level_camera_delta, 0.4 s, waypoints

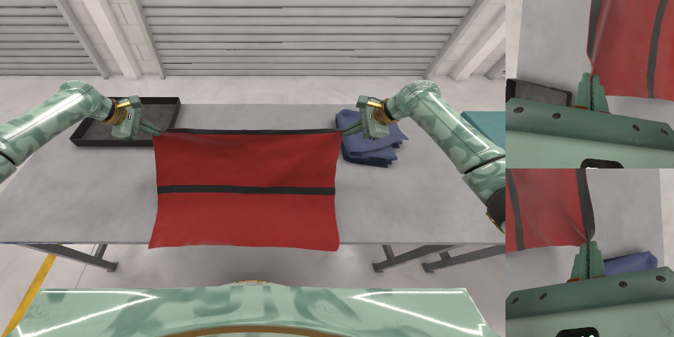R 317 465 485, -35 86 36, -1 -39 92, 3. L -324 465 485, 42 84 35, -4 40 -91, 2. Base. Head 0 54. Camera 1493, 0 81 58, 100 0 0

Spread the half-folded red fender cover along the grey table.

R500510545517501500497 L500510540518499500498 B500500500 E501500
